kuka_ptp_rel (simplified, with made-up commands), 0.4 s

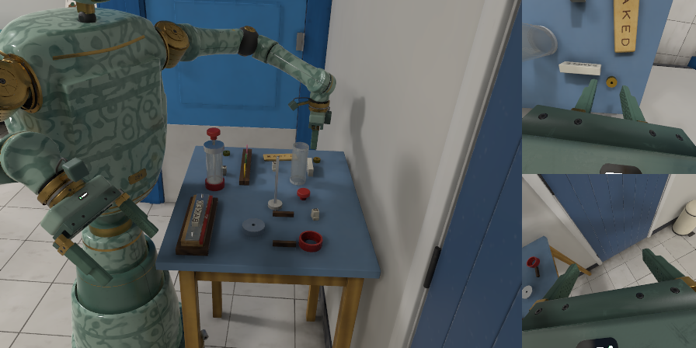R joints 39 79 -33 134 69 -69 -116, 480 -313 267, 76 16 -63, 20 -98 0, 110. L joints 55 82 -68 84 112 -86 50, 384 567 78, -1 -1 -100, -39 92 0, 40. Torso joints 384. Base. Camera 921 -641 717, -45 73 -51, 84 54 3

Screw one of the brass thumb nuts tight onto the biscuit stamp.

L: PTP_REL {A1 -2.27, A2 -5.00, A3 -0.35, A4 -8.85, A5 -1.62, A6 4.08, A7 -5.51}
